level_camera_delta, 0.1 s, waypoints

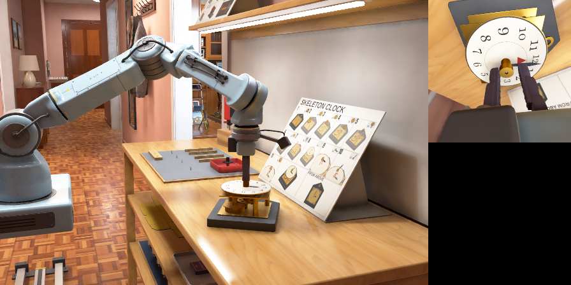R 77 275 1030, 1 100 0, 9 0 100, 26. Base. Camera 387, 0 19 98, 100 0 0

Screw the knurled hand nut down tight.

R503498501500467500500 B500501500
